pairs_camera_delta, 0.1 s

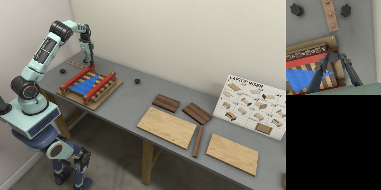R -437 -280 1552, -2 73 68, 47 -59 65, 42. Base. Camera 991, 2 -73 -68

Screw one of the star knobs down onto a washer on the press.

position x=+0 y=+1 z=-1 rotation rx=-0.4 ry=+21.5 rz=+19.5 grip=-10
